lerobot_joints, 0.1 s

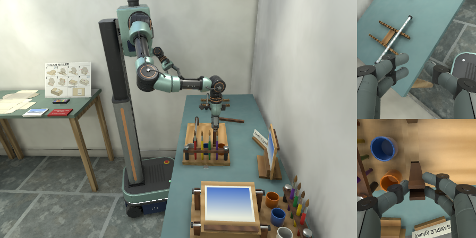R joints -9 55 91 56 -82 -74, 381 -517 133, 0 2 -100, 26 96 2, 15, tips 0 -16 145, 12 16 146, -12 16 146. L joints -47 27 138 48 -51 17, 283 152 192, 44 -57 -70, -90 -27 -34, 22, tips 0 20 146, 12 -19 147, -12 -19 146. Torso joints 865. Base. Camera 66 -1526 767, 11 87 -48, 99 -16 -6
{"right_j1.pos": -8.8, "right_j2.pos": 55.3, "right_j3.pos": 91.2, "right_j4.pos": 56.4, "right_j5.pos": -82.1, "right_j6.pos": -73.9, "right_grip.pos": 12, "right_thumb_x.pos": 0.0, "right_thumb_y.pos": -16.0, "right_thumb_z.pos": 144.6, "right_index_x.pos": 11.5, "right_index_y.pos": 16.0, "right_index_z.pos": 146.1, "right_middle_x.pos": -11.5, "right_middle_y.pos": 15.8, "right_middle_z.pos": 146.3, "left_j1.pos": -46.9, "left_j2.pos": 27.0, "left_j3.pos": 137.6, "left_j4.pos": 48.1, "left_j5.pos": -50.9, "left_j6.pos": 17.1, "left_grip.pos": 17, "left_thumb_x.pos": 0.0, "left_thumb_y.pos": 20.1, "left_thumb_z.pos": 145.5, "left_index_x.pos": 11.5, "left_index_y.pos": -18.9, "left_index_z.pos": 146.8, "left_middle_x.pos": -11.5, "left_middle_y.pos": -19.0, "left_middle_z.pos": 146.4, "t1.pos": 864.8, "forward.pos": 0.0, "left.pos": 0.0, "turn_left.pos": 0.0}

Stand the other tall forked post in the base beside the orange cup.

{"right_j1.pos": -8.5, "right_j2.pos": 54.0, "right_j3.pos": 89.4, "right_j4.pos": 55.2, "right_j5.pos": -81.5, "right_j6.pos": -76.6, "right_grip.pos": 0, "right_thumb_x.pos": 0.0, "right_thumb_y.pos": 9.1, "right_thumb_z.pos": 131.1, "right_index_x.pos": 11.5, "right_index_y.pos": -5.0, "right_index_z.pos": 137.1, "right_middle_x.pos": -11.5, "right_middle_y.pos": -4.4, "right_middle_z.pos": 137.0, "left_j1.pos": -47.0, "left_j2.pos": 27.0, "left_j3.pos": 137.6, "left_j4.pos": 48.1, "left_j5.pos": -50.9, "left_j6.pos": 17.2, "left_grip.pos": 17, "left_thumb_x.pos": 0.0, "left_thumb_y.pos": 19.8, "left_thumb_z.pos": 145.7, "left_index_x.pos": 11.5, "left_index_y.pos": -18.9, "left_index_z.pos": 146.7, "left_middle_x.pos": -11.5, "left_middle_y.pos": -19.1, "left_middle_z.pos": 146.3, "t1.pos": 864.8, "forward.pos": -0.1, "left.pos": -0.1, "turn_left.pos": 0.0}
